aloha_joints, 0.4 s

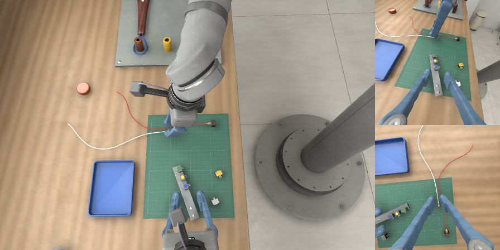R joints 78 20 -95 79 -140 91 -130, 631 -77 34, 24 -5 -97, -22 -98 0, 14. L joints 67 21 -76 39 -90 94 -124, 642 103 28, -17 -69 -70, -97 24 0, 37. Camera 648 193 696, -8 -37 -93, -96 29 -3
[1.172, 0.367, -1.320, 0.687, -1.563, 1.634, -2.172, 0.30, 1.366, 0.341, -1.653, 1.383, -2.444, 1.580, -2.274, 0.11]

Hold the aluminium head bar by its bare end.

[1.167, 0.357, -1.323, 0.662, -1.562, 1.636, -2.191, 0.13, 1.353, 0.348, -1.661, 1.412, -2.459, 1.578, -2.239, 0.11]
